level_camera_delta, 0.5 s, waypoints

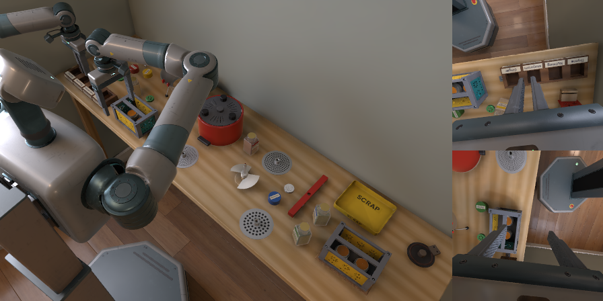R -391 916 955, 0 100 0, -69 -1 -72, 100. L -592 971 1212, 0 100 0, -72 0 69, 16. Base. Camera 1117, 0 78 63, 100 0 0

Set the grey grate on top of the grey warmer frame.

done
